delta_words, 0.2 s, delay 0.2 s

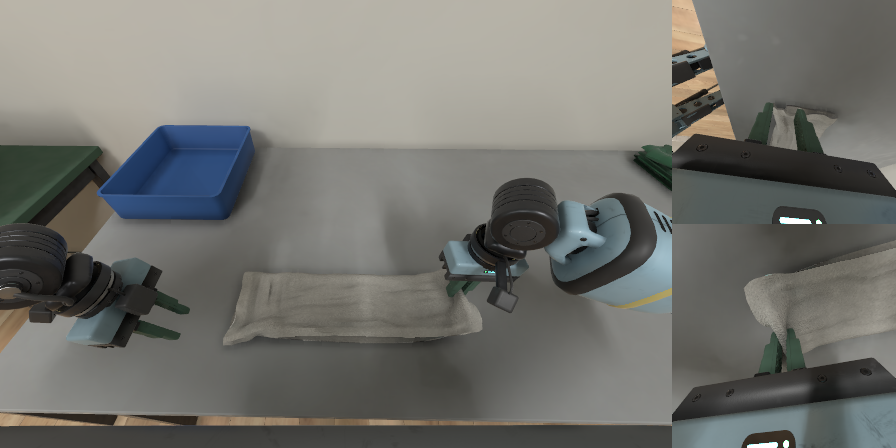R 227 447 230, -5 100 1, -100 -5 1, 8. L -269 433 164, 35 94 6, 5 -8 100, 31. Base. Head 0 49. Camera 517, 0 75 66, 100 0 0

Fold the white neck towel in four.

R left 17 up 33 tipright 4 close 4 L right 0 B500500500 E500499
